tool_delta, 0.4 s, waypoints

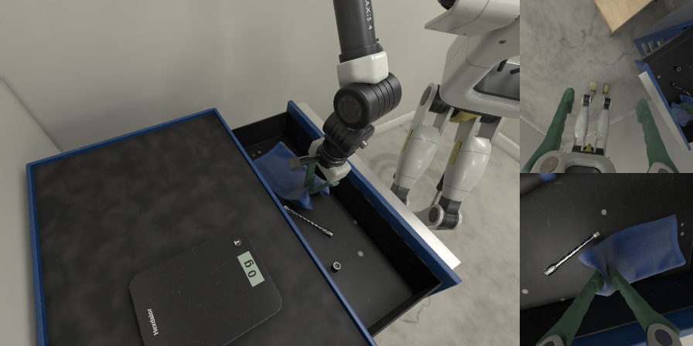R 177 605 414, -6 99 12, -48 -14 87, 4. L 583 337 169, 2 100 8, -96 0 27, 124. Camera 668, 5 80 60, 100 -6 0

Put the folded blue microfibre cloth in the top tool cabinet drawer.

R500481525506500500531 L500500500
